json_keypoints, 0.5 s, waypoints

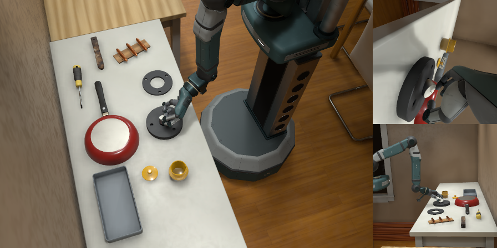R 565 147 44, 79 -32 -53, 39 92 3, 17, tips 17 25 107, 16 71 109, 6 44 74. Base. Camera 794 875 1293, -21 -46 -87, -92 39 2
{"arm": {"points": [470.9, 185.8, 107.0, 558.2, 130.3, 43.5, 572.7, 164.3, 44.5], "thumb": [17.2, 25.3, 106.6], "index": [16.5, 71.1, 109.4], "middle": [6.3, 43.5, 73.9]}, "base": [0.0, 0.0, 0.000]}

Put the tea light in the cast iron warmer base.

{"arm": {"points": [471.8, 74.7, 124.2, 532.9, 3.9, 47.2, 554.2, 29.0, 48.0], "thumb": [16.9, 24.6, 105.7], "index": [18.4, 62.4, 105.2], "middle": [6.3, 43.5, 70.9]}, "base": [-0.1, 0.0, -0.001]}
